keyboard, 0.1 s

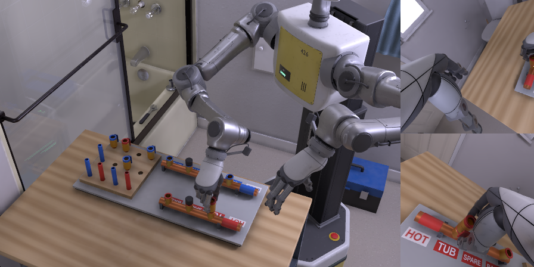R 32 1130 1004, 2 100 -5, -47 -3 -88, 22, tips 14 24 133, 16 75 135, 7 49 68, -11 46 60. L 228 927 855, 0 100 0, 86 0 52, 104, tips 9 10 133, 25 -112 135, 6 -113 135, -11 -113 131. Base. Camera 1230, 0 64 76, 100 0 0

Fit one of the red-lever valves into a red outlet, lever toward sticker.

R> a1 r4 w1 z8 thumb -1 -4 0 index 0 5 0 middle 0 -1 3 ring 0 0 3
